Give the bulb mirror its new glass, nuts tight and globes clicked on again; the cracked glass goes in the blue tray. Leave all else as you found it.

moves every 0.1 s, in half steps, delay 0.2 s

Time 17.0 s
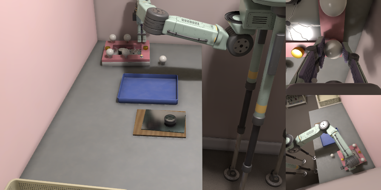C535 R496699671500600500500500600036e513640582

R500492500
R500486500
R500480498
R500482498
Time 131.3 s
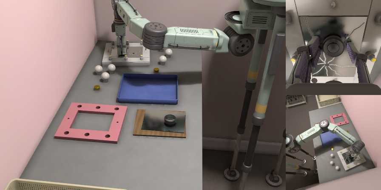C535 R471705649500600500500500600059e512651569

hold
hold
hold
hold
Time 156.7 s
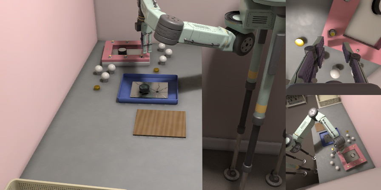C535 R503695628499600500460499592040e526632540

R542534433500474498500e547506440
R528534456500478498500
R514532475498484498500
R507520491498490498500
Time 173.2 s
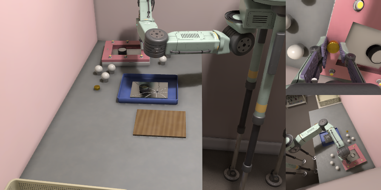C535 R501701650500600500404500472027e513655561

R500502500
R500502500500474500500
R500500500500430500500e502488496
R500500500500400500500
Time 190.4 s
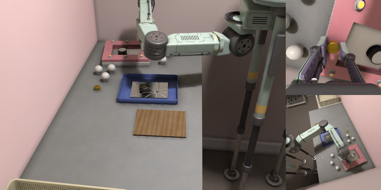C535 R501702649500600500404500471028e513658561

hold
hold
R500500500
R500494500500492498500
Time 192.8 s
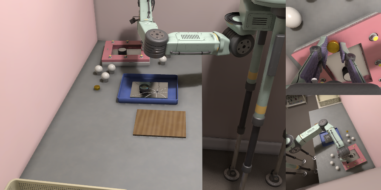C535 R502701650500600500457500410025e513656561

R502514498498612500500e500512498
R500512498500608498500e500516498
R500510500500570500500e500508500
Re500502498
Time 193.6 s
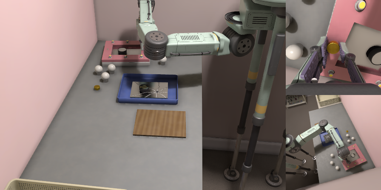C535 R502702650500600500405500470025e513658561

R500506498500502500500
hold
hold
R500506500
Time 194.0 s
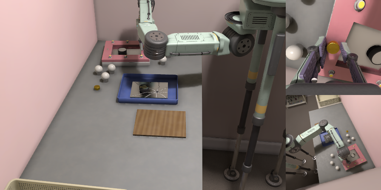C535 R501702650500600500404500471038e513658561

hold
hold
R500488500
R498468496498498500500
R487458481500484500500e505470488
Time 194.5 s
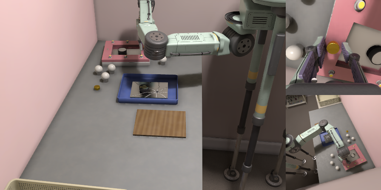C535 R501701650500600500404500471038e513657561

R473460460500464500503e515446463
R460472443500438500500e520450449
R451480432500416500500e523468444
R450486428500408500500e522482446
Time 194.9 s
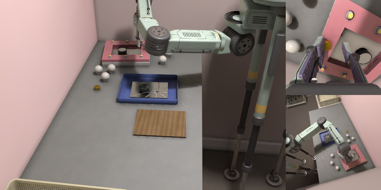C535 R497694644500600500412500453040e514651558

R452488428500408500500e522486452
R452490428500408500500e522488456
R450492428500408500500e521486460
R448494426500406500500e521486464
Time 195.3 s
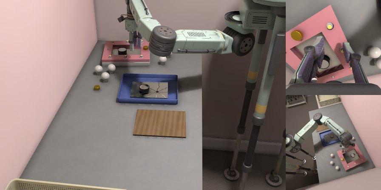C535 R486691626500600500469500405041e520645544

R450496426500406500500e521488466
R452498428498408500500e521490470
R450500426498406500500e518488475
R448502426500406502500e518490475
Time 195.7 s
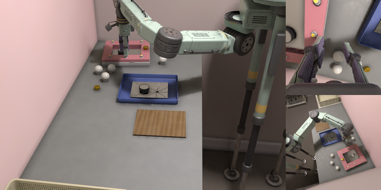C535 R475690610500600500538500407041e525642536

R450502428500408502500e516492479
R452506428500408500500e511494485
R452510428500406500500e509494489
R451512430498408500500e507498493
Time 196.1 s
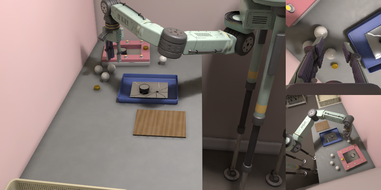C535 R463690594500600500589500455041e528641532

R449516430498408500500e502504496
R451524432500408502500e500506496
R457532436500408502500e500508496
R466540447498406502500e498512498
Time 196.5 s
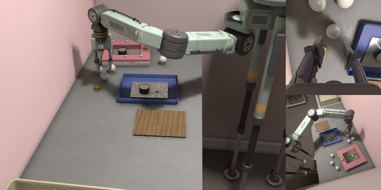C535 R454693580501600500599499515041e529641531

R475544462498408500500e496516500
R486538481500424500500e498516498
R493530491500440502500e500512496
R498518498500466502500e500504498
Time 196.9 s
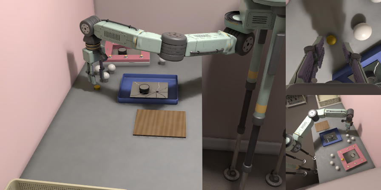C535 R447702570501600500567499574041e528644531

hold
hold
hold
R500518500
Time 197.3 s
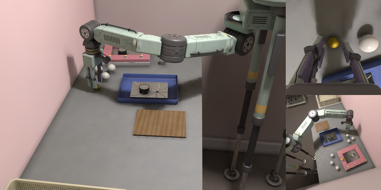C535 R447705570500600500550500586041e528645530

R502534500
R502534500
R500520500
hold
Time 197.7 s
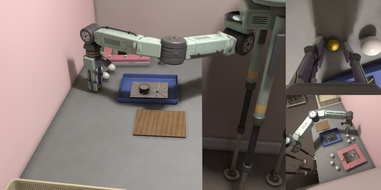C535 R447709570500600500551500586041e528647530

R500502500
R500500500500500500478
hold
R500500500
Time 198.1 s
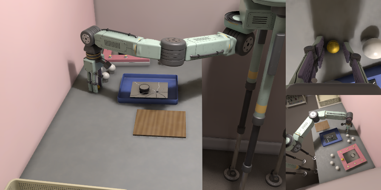C535 R447711570500600500551500586041e528648530

hold
hold
hold
hold
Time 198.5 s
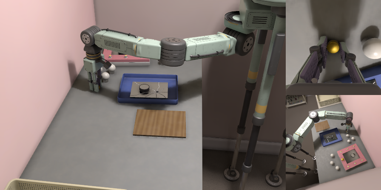C535 R447711570500600500551500586026e528648530

R500500500500500500492
hold
hold
hold
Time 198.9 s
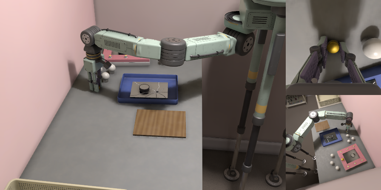C535 R447711570500600500551500586025e528648530

hold
R500482500500498500500
R500464502500494500500
R501444514500476500500
R501434532500454500500e492458523
R503438558500438500500e489456533
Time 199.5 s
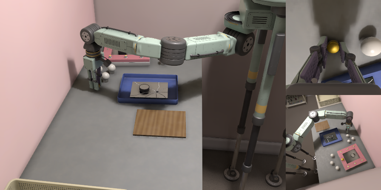C535 R447706570500600500547500588025e528645531

R506446581500430500500e482462545
R507460593500426498500e480472551
R506472597500426498500e477476556
R504484599500426500500e477484556
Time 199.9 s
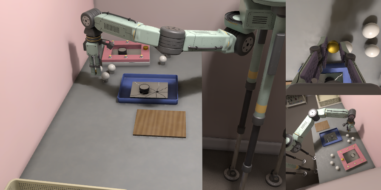C535 R448693584500600500501500600025e525637540

R504490601500424502500e479484559
R506496601502424500500e479486563
R506498601502426500500
R506502601500426500500
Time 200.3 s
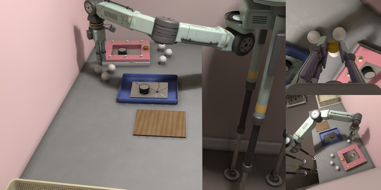C535 R449690606500600500448501585025e520633553

R508506603500424500500
R506510603500424502500e486498575
R506514599500424502500e490498575
R505514587502426502500e490502569
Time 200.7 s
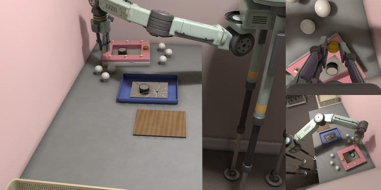C535 R450691628501600500410501545025e516633569

R504518577502428500500e495508562
R504520554502440500500
R503518536500456500500
R501510516500476502500
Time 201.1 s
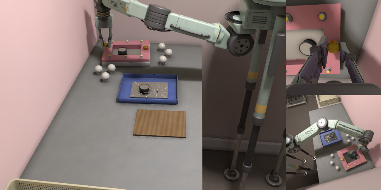C535 R451694644500600500400500498025e515634580

hold
R500498498500498500500
R500498500
hold
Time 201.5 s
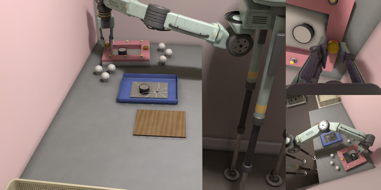C535 R452697649500600500403500477025e514636584

R500502500500498500500
R500506500500482500500
R500512500500466500500
R500514502500474500500
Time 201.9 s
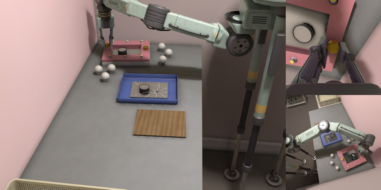C535 R452697649500600500403500474025e514636584

R500514500
R500514500
R500512500
hold
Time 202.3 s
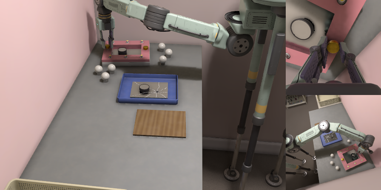C535 R452700649500600500408500460025e514637584

hold
R500502500500546500500e502496498
R500502500500592500500
R500502500500610500500
